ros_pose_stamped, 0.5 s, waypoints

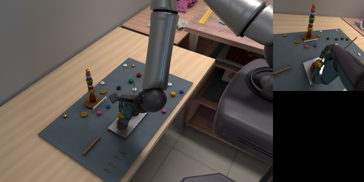R 462 142 834, 22 26 -94, 75 -66 -1, 23, tips 16 20 107, 17 73 107, 7 44 66, -10 42 58, -22 40 53. Base. Camera 60 566 1512, 45 -58 -68, -79 -61 -1
pose: {position: {x: 0.4623, y: 0.1423, z: 0.8340}, orientation: {x: -0.898, y: -0.405, z: -0.155, w: 0.073}}
gripper: {position: 0.0232}
thumb: {thumb_x: 0.0160, thumb_y: 0.0202, thumb_z: 0.1068}
index: {index_x: 0.0166, index_y: 0.0731, index_z: 0.1075}
middle: {middle_x: 0.0067, middle_y: 0.0438, middle_z: 0.0663}
ring: {ring_x: -0.0101, ring_y: 0.0420, ring_z: 0.0582}
little: {little_x: -0.0218, little_y: 0.0404, little_z: 0.0528}
base: {forward: 0.0000, left: 0.0000, turn_left: 0.000}

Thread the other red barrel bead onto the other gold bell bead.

pose: {position: {x: 0.4411, y: 0.1291, z: 0.8449}, orientation: {x: -0.888, y: -0.430, z: -0.144, w: 0.072}}
gripper: {position: 0.0225}
thumb: {thumb_x: 0.0165, thumb_y: 0.0207, thumb_z: 0.1062}
index: {index_x: 0.0161, index_y: 0.0734, index_z: 0.1071}
middle: {middle_x: 0.0057, middle_y: 0.0438, middle_z: 0.0739}
ring: {ring_x: -0.0100, ring_y: 0.0413, ring_z: 0.0639}
little: {little_x: -0.0215, little_y: 0.0396, little_z: 0.0592}
base: {forward: -0.0001, left: 0.0009, turn_left: 0.000}
